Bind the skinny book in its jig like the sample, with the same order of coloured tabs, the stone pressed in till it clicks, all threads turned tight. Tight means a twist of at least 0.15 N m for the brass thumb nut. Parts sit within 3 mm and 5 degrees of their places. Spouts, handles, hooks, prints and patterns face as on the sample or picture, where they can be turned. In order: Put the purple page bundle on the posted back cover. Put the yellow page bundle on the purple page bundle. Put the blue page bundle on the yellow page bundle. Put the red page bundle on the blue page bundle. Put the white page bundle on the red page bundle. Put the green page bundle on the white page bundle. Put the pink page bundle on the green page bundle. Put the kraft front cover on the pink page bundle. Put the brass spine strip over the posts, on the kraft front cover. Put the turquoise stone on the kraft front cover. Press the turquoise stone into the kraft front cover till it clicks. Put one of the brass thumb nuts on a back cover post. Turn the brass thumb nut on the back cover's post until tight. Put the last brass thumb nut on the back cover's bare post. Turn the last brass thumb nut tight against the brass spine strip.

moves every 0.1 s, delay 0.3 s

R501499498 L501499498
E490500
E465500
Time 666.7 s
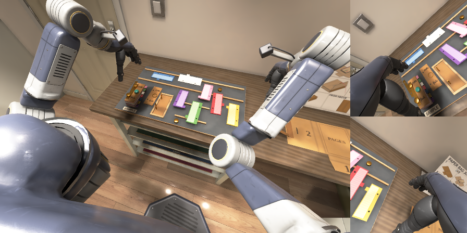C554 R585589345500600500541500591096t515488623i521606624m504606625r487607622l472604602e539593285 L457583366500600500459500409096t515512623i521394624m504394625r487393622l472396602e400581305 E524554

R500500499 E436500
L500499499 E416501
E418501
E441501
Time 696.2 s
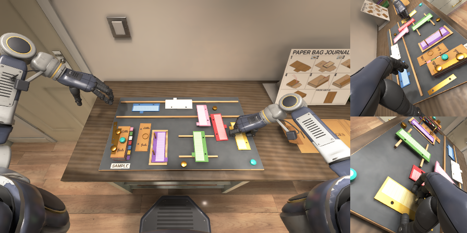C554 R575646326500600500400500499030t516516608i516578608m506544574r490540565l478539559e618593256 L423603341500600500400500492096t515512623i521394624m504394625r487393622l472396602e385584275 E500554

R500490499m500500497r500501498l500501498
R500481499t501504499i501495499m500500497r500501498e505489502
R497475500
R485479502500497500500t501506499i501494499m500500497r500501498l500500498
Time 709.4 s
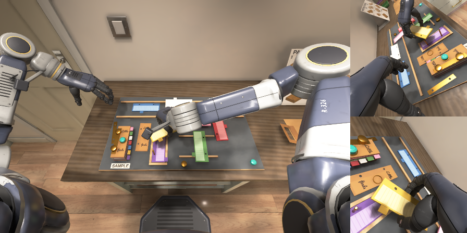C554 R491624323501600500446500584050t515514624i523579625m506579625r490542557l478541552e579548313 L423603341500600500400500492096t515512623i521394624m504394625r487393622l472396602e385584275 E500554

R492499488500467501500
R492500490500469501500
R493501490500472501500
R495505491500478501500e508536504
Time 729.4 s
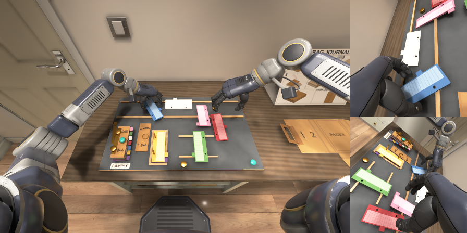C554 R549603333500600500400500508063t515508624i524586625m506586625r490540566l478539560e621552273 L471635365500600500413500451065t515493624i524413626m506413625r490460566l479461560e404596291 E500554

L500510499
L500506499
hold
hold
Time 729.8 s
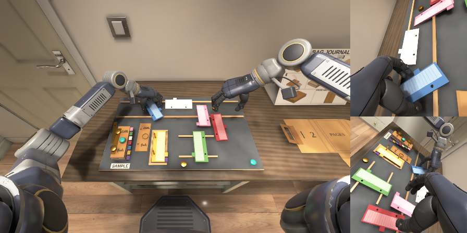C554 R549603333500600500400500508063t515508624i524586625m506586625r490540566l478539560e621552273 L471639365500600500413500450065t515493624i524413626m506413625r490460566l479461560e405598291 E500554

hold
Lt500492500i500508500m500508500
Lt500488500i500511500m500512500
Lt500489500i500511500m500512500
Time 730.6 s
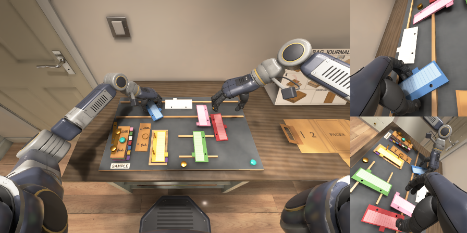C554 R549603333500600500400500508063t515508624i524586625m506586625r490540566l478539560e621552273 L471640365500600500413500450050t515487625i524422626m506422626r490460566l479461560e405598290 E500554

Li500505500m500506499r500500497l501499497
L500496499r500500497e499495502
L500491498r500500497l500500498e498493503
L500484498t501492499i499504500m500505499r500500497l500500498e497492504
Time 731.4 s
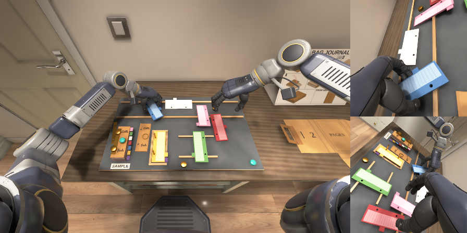C554 R549603333500600500400500508063t515508624i524586625m506586625r490540566l478539560e621552273 L471636365500600500413500450049t515485624i524421625m506421625r490460560l479460554e404595292 E500554

L509486459500511500500r499499499l500499499e490501489
L510496450500514500500e490507484
L512499447500516499500e492509484
L512500446499516500500r500499499e494509485
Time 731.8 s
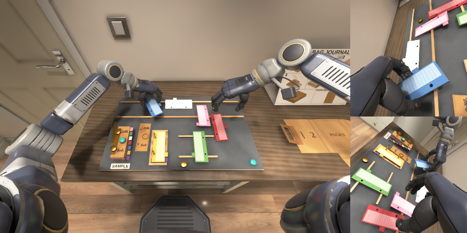C554 R549603333500600500400500508063t515508624i524586625m506586625r490540566l478539560e621552272 L473625359500600500410500455049t515485624i523421625m506421625r491459558l479459553e402593291 E500554

L512500447499515500500e495509486
L512501449499515500500e496508487
L511502451500514500500e498508489
L509504461500511500500e499507490
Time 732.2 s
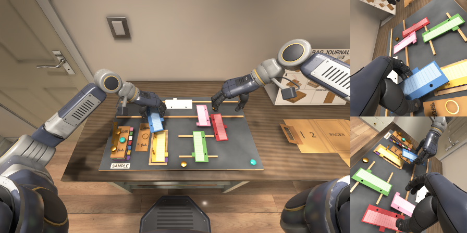C554 R549603333500600500400500508063t515508624i524586625m506586625r490540566l478539560e621552273 L478624334500600500402500479049t515485624i523421625m506421625r490458557l478458552e397597283 E500554

L505509476499507500500
L502509488499504500500
hold
hold
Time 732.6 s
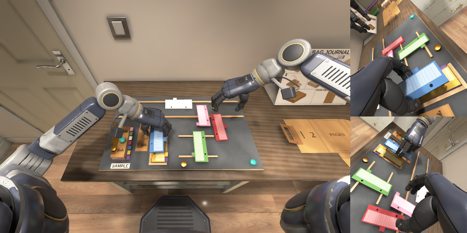C554 R549603334500600500400500508063t515508624i524586625m506586625r490540566l478539560e621552273 L482625317500600501400500496049t515485624i523421625m506421625r490458557l478458552e396600279 E500554

hold
L500500499
L500501499
L500502500499500500500
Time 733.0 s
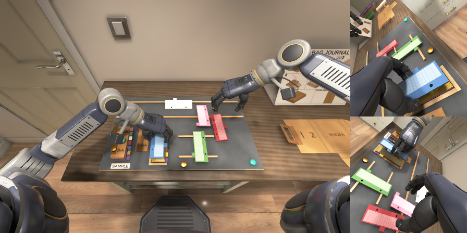C554 R549603334500600500400500508063t515508624i524586625m506586625r490540566l478539560e621552273 L483628315500600500400500500049t515485624i523421625m506421625r490458557l478458552e396601277 E500554

L499503500
L499504500498500499500
L499504500
L500503499
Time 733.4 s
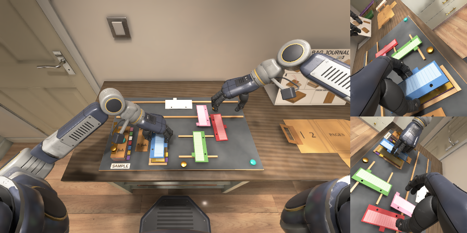C554 R549603334500600500400500508063t515508624i524586625m506586625r490540566l478539560e621552273 L483629315500600499400500499049t515485624i523421625m506421625r490458557l478458552e397602277 E500554

L500502499
L500502499
hold
hold
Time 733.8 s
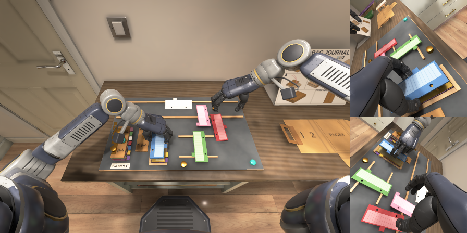C554 R549603334500600500400500508063t515508624i524586625m506586625r490540566l478539560e621552273 L483630315501600497400501499049t515485624i523421625m506421625r490458557l478458552e397603277 E500554

hold
L499501499
L499502499
L499503499
L500503499
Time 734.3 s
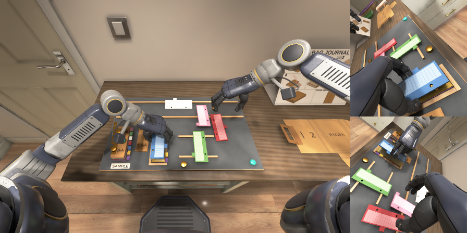C554 R549603334500600500400500508063t515508624i524586625m506586625r490540566l478539560e621552273 L483631315501600497400501499049t515485624i523421625m506421625r490458557l478458552e397603276 E500554

L500502499
L500503499
L499508499t499492499
L499513499
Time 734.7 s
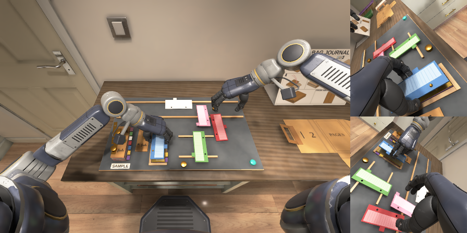C554 R549603334500600500400500508063t515508624i524586625m506586625r490540566l478539560e621552273 L483632315501600497400501499049t515485624i523421625m506421625r490458557l478458552e397604276 E500554

L500515499
L500514499
L499508499
L499502499
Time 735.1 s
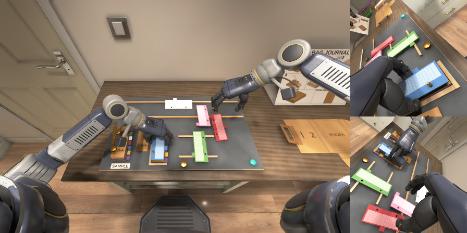C554 R549603334500600500400500508063t515508624i524586625m506586625r490540566l478539560e621552273 L483637315501600497400501500049t515486624i523421625m506421625r490458557l478458552e398605274 E500554

hold
hold
Rt500499500i499501500m500499500
Rt500495501i498506501m499487496
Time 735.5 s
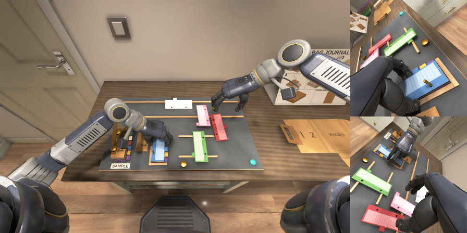C554 R549603334500600500400500508063t515508624i524586625m506586625r490540566l478539560e621552273 L483640315501600497400501499049t515485624i523421625m506421625r490458557l478458552e398607272 E500554

Rt500488501i495513501m498467479
Rt501484499i494515499m499462461
Rt501486498i494512497m501474457
Rt500491498 Lt501492500i501504500
hold
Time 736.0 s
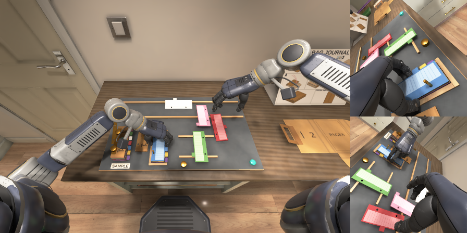C554 R549603334500600500400500508065t515499625i520597627m504561612r490540566l478539560e621552273 L483640315501600497400501499049t515485624i523421625m506421625r490458557l478458552e398607272 E500554

Rm500500496
hold
Rt500502500i499496501 Lt500493499m499504499
R501503499500505500500t500510501i499484500 Lt500497500i500502500m500502500
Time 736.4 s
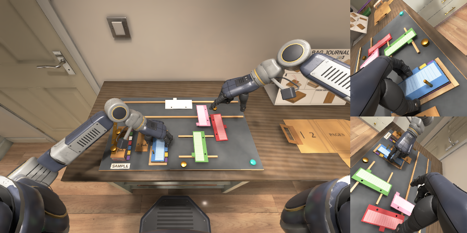C554 R549603334500600500400500508072t515488623i516605624m506544576r490540566l478539560e621552273 L483640315501600497400501499049t515486625i524421626m506421625r490458557l478458552e398607272 E500554

R503509500501511500500t500514501i499482496 L500499499t500501500i500499500m500499500
R506518502501521500500t500514499i500486492 L500498499t500502500i500498500m500498500
R509526503502531500500t500512492i501487484e508496477 L500497499t500503500i500497500m500497500
R511531503502536501500t501513484i502489487e506489478 L500493499t500504500i500496500m500496500
R511531503502538501500t501510485i502490492e502478485 L499487499t500505500i500495500m500495500r500500502l500501502
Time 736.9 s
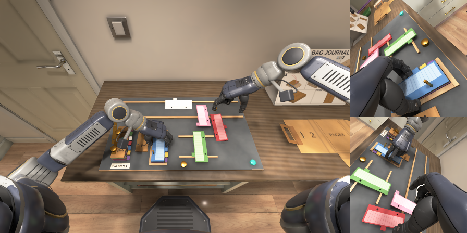C554 R550605334500600501401500516055t515497624i515590624m506544575r490540566l478539560e622552271 L483640315501600497400501499051t515486625i525421626m506421626r490458557l478458552e398607272 E500554

R510529503503535501500t501511490i501491498 L499482499t500503500r500500504l500502503
R508524502503529501500t500511496i500495500e496482503 L498478499i499498500r500501503l500501502e496489510
R506520502502525501500t500504500i500499500e499502504 L497476500r500503504l501502503e495487511
R506520502501524501500t500501499i501496499m501500498r500500499l501500499e504526501 L495476501r500502504l501502503
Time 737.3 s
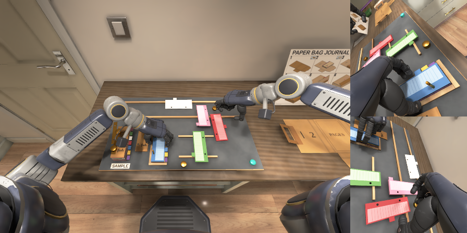C554 R555618336500600502422499562031t516514610i517575608m506544575r490540566l478539560e624547263 L483636315501600497400501499059t515491625i525416626m506416625r490458557l478459552e398606274 E500554

R508523502501527502500t500501499i500498500m501500500r500500501l501500500e507550495 L484475504500499500500
R509524503502530502500i500499500e504567491 L473474508r500500502l500500502
R508520504503527501500t500500499i500500501m500500501r500500501e499560493 L462476511500498500500r500500502
R506515503502521501500t500502499i500497499m500500499r500500498l500500499e495543497 L453480514501498500500
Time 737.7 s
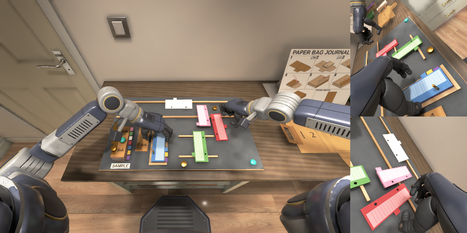C554 R558628337500600505452496588021t517521607i517570607m506544574r490540566l479539560e625548263 L482626315501600497400501499063t515492625i524414626m506414625r490460563l479462556e396601278 E500554

R504509502501513500500t501501500i499500500m499500500r499500500l499500500e496524500 L448482515501498501500l500499501
Rt500502500i500499499m500500499r500500499l500500499 L447482516500498501500r500499501
R500500499t501501501i500502501m500500501r500500501l500500501 L448482516500498500500l501500501
Rt500501501 L448482516501498500500e489484492
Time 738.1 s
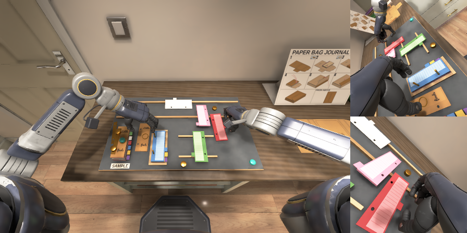C554 R561637339499600507489493599018t516523606i517567608m507544574r490540566l479539559e625571259 L466616321501600498400501497063t515492625i524414626m506414625r490460565l478462558e390595274 E500554

L451483514501498501500e489482495
L455484513501498501500e491483498
L465487510
L476491507500499501500
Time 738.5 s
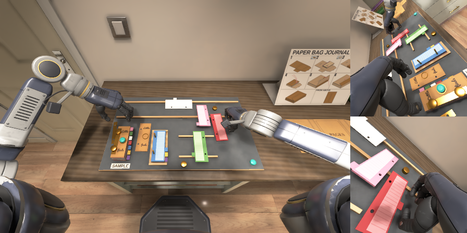C554 R562638339500600508493492599016t517525606i517568608m506544574r490540566l479539560e624574259 L444608328501600499400501494063t515492625i524414626m506414625r490460566l479461559e385590269 E500554

L487496504
hold
hold
hold
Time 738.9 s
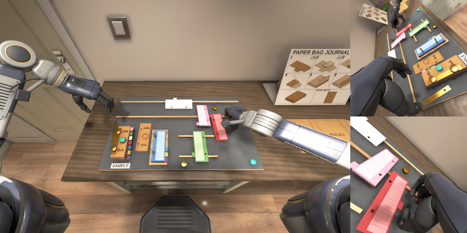C554 R562638339500600508493492599016t517525607i517568608m506544575r490540566l479539560e625573259 L427603333500600500400500491063t515492625i524414626m506414625r490460566l479461559e382584268 E500554

hold
hold
L501500499
hold
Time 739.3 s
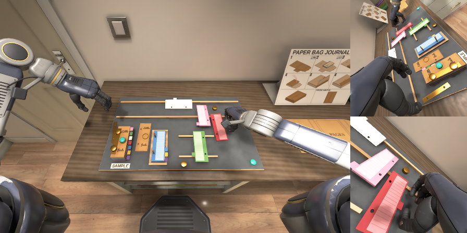C554 R562638339500600508493492599016t517525607i517568608m506544575r490540566l479539560e624573260 L427603333500600500400500491063t515492625i524414626m506414625r490460566l479461559e382583269 E500554

hold
R500505499
R500511498
R500513499
R501512499
R501511500
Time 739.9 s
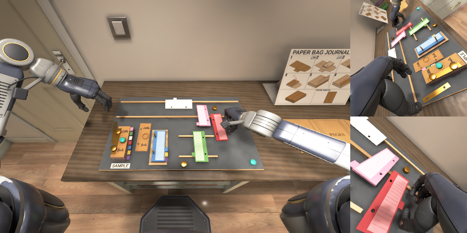C554 R562639339500600508493492599016t517525607i517568608m506544575r490540566l479539560e624574259 L427603333500600500400500491063t515492625i524414626m506414625r490460566l479461559e382584269 E500554

R500509500
R500505500
hold
hold
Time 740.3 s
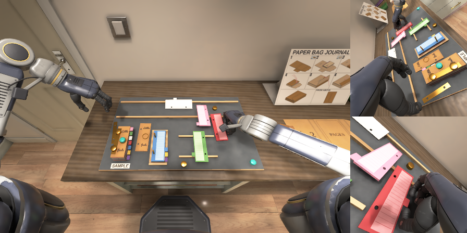C554 R562645339500600508493492599016t517525607i517568608m506544575r490540566l479539560e623578259 L427603333500600500400500491063t515492625i524414626m506414625r490460566l479461559e382584269 E500554

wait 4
R501499499
hold
R500499499
hold
Rt500504500i500495500
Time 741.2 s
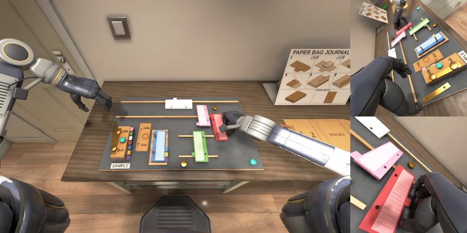C554 R562646339500600508493492599016t517525607i517568608m506544575r490540566l479539560e623579259 L427603333500600500400500491063t515492625i524414626m506414625r490460566l479461559e382584269 E500554

Rt500505500
Ri500495500
Ri501494500
hold
Rt501502500i501494500
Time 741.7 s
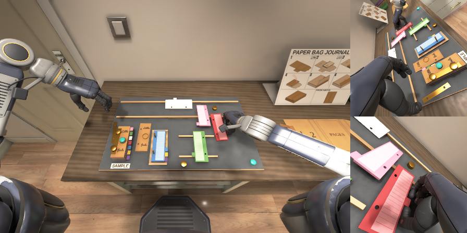C554 R562645339500600508493492599010t517529607i517564608m506544575r490540566l479539560e623579259 L427603333500600500400500491063t515492625i524414626m506414625r490460566l479461559e382584269 E500554

Rt500502500i500500499
Rt500501499i500498498m500500499r500500499l500500499
Rt500502497i500496497m500500497r500500497l501500497
hold
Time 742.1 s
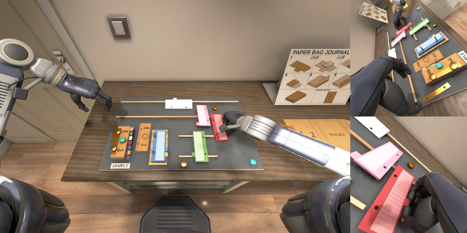C554 R562645339500600508493492599006t517530607i518559609m506544575r490540566l479539560e623579259 L427603333500600500400500491063t515492625i524414626m506414625r490460566l479461559e382584269 E500554

R500499499t501503498i501495498m500500497r500500497l501500497
R500495499m500500497r500500497l500500497
R500490499m500500497r500500497
R501483499t500503498m500500497r500500497l500500498e503486503
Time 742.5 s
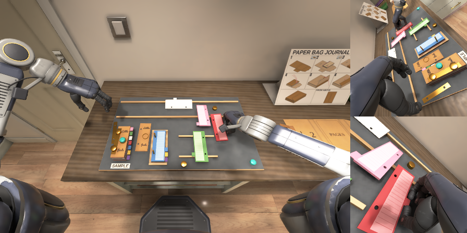C554 R562645339500600508493492599006t517531606i518560608m506544572r490540564l479539557e623579259 L427603333500600500400500491063t515492625i524414626m506414625r490460566l479461559e382584269 E500554

R501477499e503482504
R501473500t499502498m500500497r500501498l500501498e504480503
R503474501500501500500e503481503
R508488503501504501500t500502499i501497499m500500497l500501499e501491500
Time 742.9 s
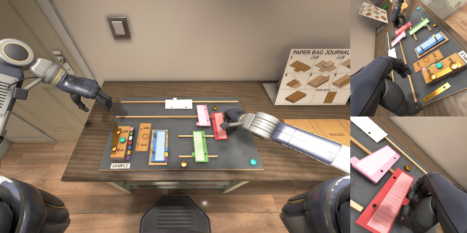C554 R562639339500600508493492599006t518532607i518560608m507544568r490540560l479539554e624574259 L427603333500600500400500491063t515492625i524414626m506414625r490460566l479461559e382584269 E500554

R513505505501507501500t500502500i500498500m500501498r499501499l500501499e500505497
R511517504t500503502i500498502m500500509r500500508l500499507
R504521501t500503502i500498502r500499508
R500520499t500504501i500497501
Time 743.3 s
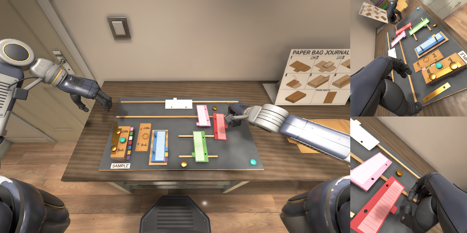C554 R565633340500600509497491600000t518534605i519554606m507544565r490541558l478540553e625570259 L427603333500600500400500491063t515492625i524414626m506414625r490460566l479461559e382584269 E500554

R499514498t500504500
Rt500504500
Rt500504500
Rt500501499
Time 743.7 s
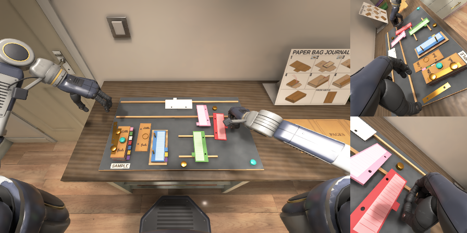C554 R566642341500600508500492600000t518538607i519552608m507544574r490540566l478539560e624577258 L427603333500600500400500491063t515492625i524414626m506414625r490460566l479461559e382584269 E500554

R500496499t500500499
R500489499t500495500i500505500
R500478499t500489500i499513500
R500467499t499487500i498516500
